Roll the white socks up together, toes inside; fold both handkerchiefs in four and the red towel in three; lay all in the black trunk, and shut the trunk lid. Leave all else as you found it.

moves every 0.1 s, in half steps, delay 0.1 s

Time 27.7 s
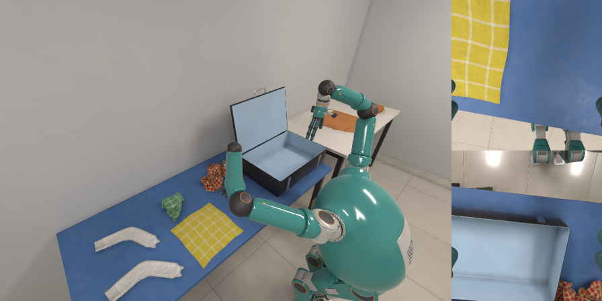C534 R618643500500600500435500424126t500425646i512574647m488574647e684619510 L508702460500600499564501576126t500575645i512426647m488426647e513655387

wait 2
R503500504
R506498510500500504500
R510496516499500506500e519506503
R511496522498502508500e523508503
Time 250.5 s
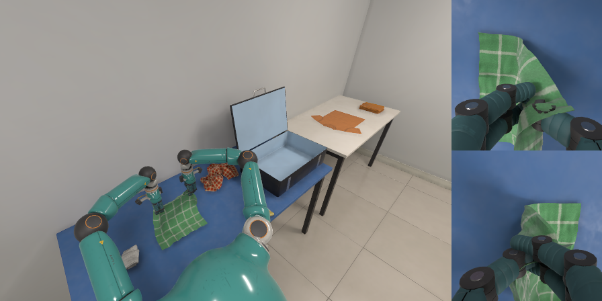C534 R450711459500600500564500423000t500508641i512494642m488502647e524651451 L414711428500600500436500576000t500501644i512500647m488497647e393647357

R467500494 L465500493 B492485500
R465500493 L466500491 B492485500
R466500491 L466500491 B492485500
R466500491 L465500493 B492484500
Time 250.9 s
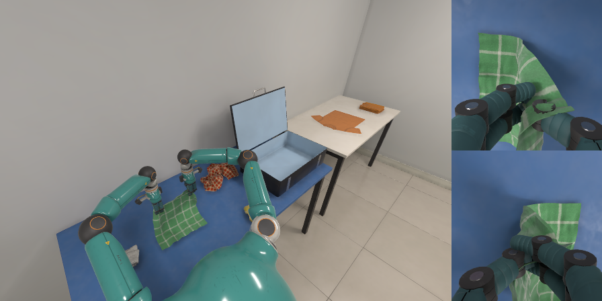C534 R450711459500600500564500423000t500508641i512494642m488502647e524652452 L413711428500600500436500577000t500501644i512500647m488497647e397648355

R466500491 L465500493 B492484500
R467500494 L468500492 B492485500
R467500494 L468500492 B492486500
R466500491e467494490 L467500494e494498490 B492486500
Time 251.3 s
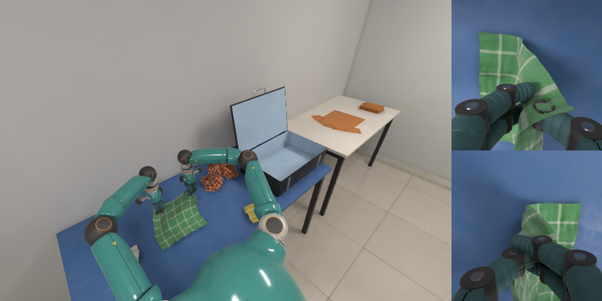C534 R450711460500600500564500423000t500508641i512494642m488502647e524652452 L414711428500600500436500577000t500501644i512500647m488497647e401648355

R468500492 L467500494 B492486500
R470498493 L470498493 B493486500
R471500494 L471500494 B493486500
R470500493 L470500493 B493486500
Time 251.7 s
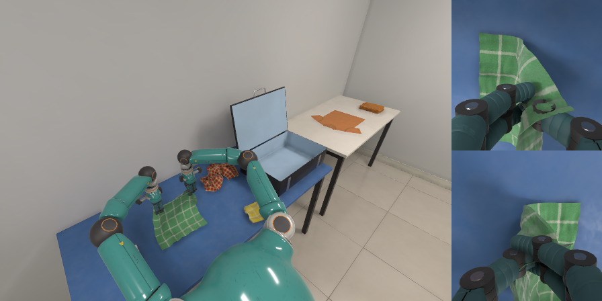C534 R450711459500600500564500423000t500508641i512494642m488502647e524652451 L414711428500600500436500576000t500501644i512500647m488497647e406649354

R472500492 L472500492 B493487500
R474500493 L474500493 B494488500
R476500494 L473502495 B494489500
R476502494 L475502496 B494490500
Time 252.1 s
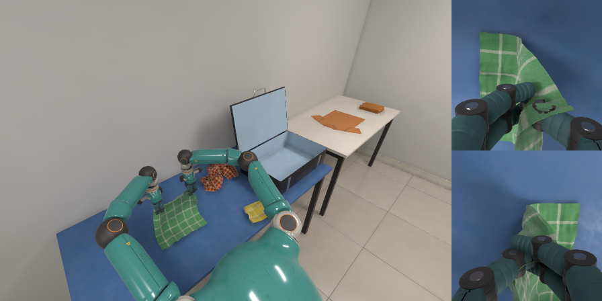C534 R450711459500600500564500423000t500508641i512494642m488502647e524653450 L414711428500600500436500576000t500501644i512500647m488497647e410649354

R478500495 L478500495 B495490500
R479498496 L480498494 B495491500
R479500496 L481500497 B495491500
R482500495 L484500496 B496492500
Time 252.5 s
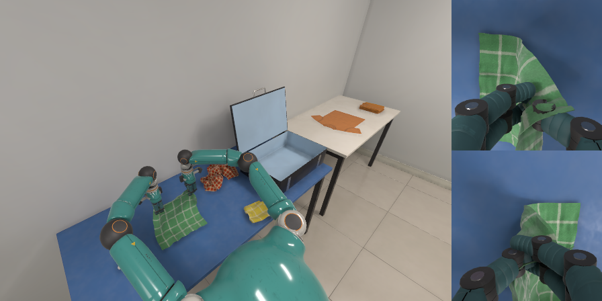C534 R450711459500600500564500423000t500508641i512494642m488502647e524653449 L414711428500600500436500576000t500501644i512500647m488497647e413650354

R487500495 L484500496 B497493500
R488500498 L486500497 B497494500
R488500498 L488500498 B497495500
R490500497 L492500498 B498496500
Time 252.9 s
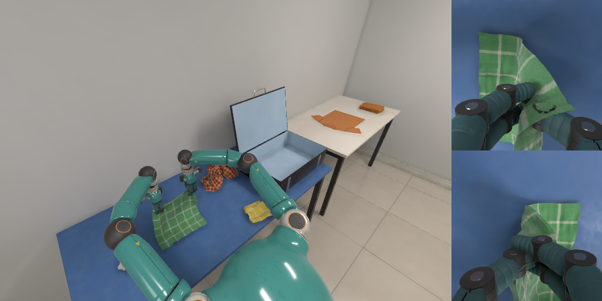C534 R450711459500600500564500423000t500508641i512494642m488502647e524654448 L414711428500600500436500576000t500501644i512500647m488497647e415650354

R492500498 L492500498 B498497500
B499497500
R496500498 L496500498
B499499500
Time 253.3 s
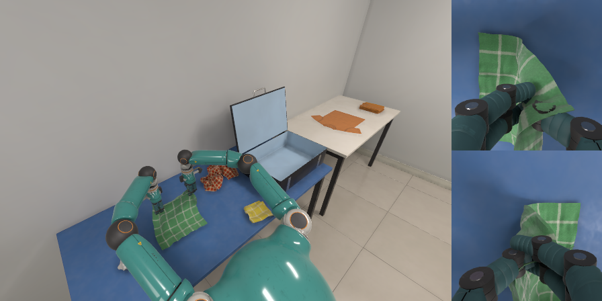C534 R450711459500600500564500423000t500508641i512494642m488502647e524655448 L414711428500600500436500576000t500501644i512500647m488497647e417651354

hold
hold
hold
R499502502
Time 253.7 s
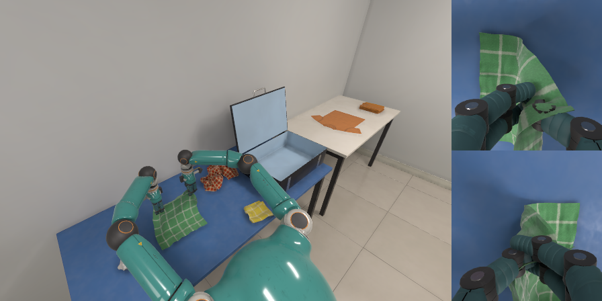C534 R450711459500600500564500423000t500508641i512494642m488502647e524654448 L414711428500600500436500576000t500501644i512500647m488497647e417651353

hold
hold
hold
hold
R491530500502510501500 L481532515502510501500
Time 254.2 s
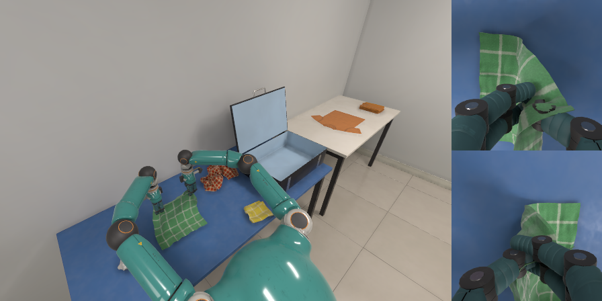C534 R450711459500600500564500423000t500508641i512494642m488502647e524655448 L414711428500600500436500576000t500501644i512500647m488497647e417651353

R484560501505520503500 L463562528504520505500
R487564495511518508500 L467568521510520507500
R498550487518514514500 L482550504516514513500
R512538477525508517500 L502538483525506517500
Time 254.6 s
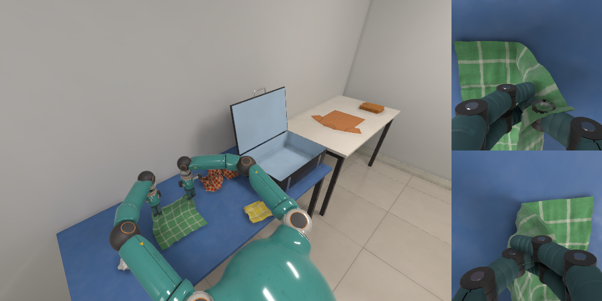C534 R448721459498600504556505417000t500508641i512494642m488501647e523658449 L408721432498600504444496583000t500501644i512500646m488496647e416657355

R518534469529502517500 L515534472530502520500
R520538465533500519500 L520538465533500519500
R522544466532500521500 L521544464533500519500
R524548463530500520500 L525550461531500518500
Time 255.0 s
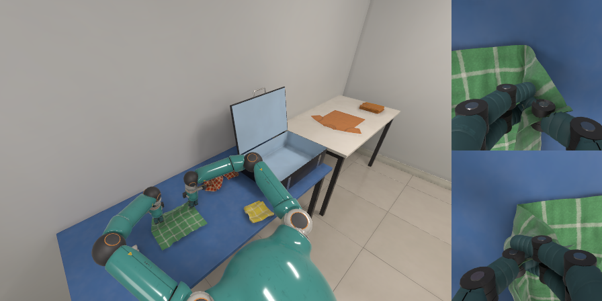C534 R451730452483594528550533420000t500508640i512494642m488501647e532654452 L410730427482595527449467580000t500501643i512500647m488496647e407654339

R526552459531500518500 L527554458530500520500t500472480
R528554456529500517500 L529556454527500517500
R529552454524500515500e470516489 L531554453525502513500e482530477
R526548455515500510500e469522491 L530546455518500509500
